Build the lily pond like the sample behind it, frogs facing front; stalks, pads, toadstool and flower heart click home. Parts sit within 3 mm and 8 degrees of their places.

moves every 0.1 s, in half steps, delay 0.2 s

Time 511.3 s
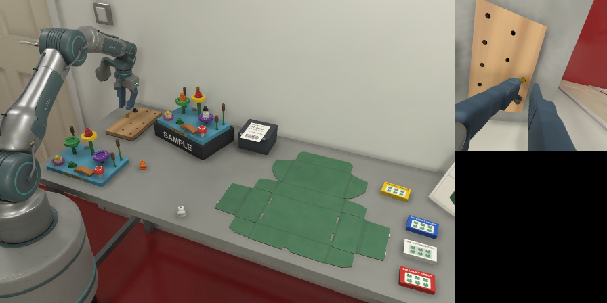C535 R387711630483598508412481543021e376609540

R500538496
R501526497
R503512496
hold
hold
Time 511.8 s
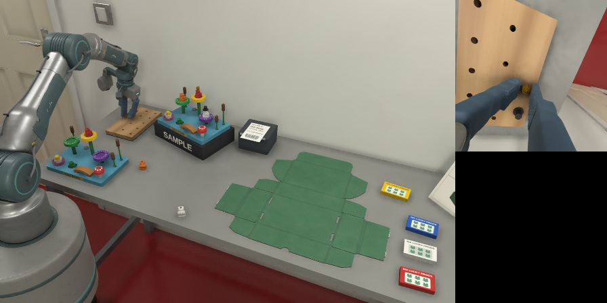C535 R387721630483598508412481543021e377613542

R503498496
R503498496500500500489
hold
hold
hold
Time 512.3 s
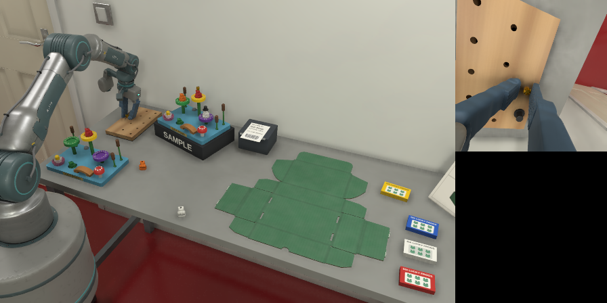C535 R388722629483598508412481543015e377614542

R501490497500500500497
R501478497
R499462498
R498452496
R498458496
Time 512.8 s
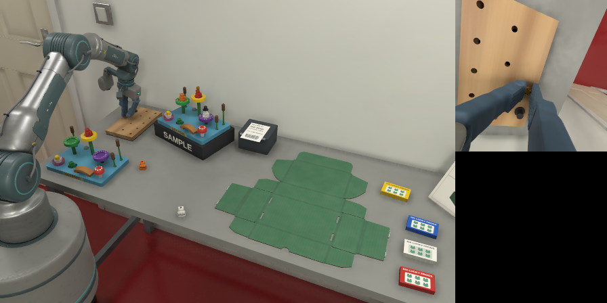C535 R388718629483598507412481543011e377612541

R501476497
hold
hold
hold
hold
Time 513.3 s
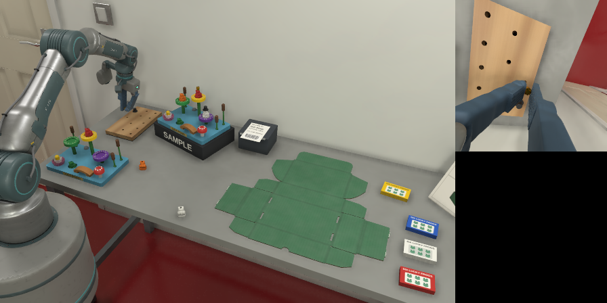C535 R388713629483598507412481543011e376610540

hold
R502496495
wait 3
R497488484500506500500
R492480466500512500500
R485466445502518499500
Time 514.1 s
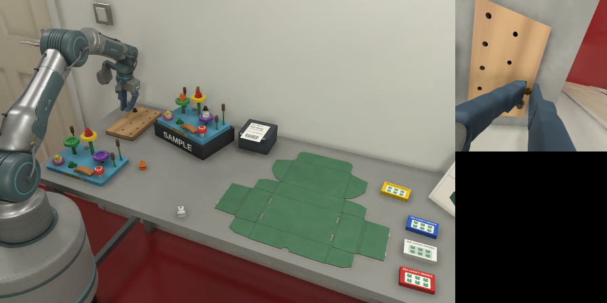C535 R388713629483598507412481543011e377609540

R479458427502524499500
R476448412501528502500
R475444402501532502500
R475444397498534501500
R472444396498534501500
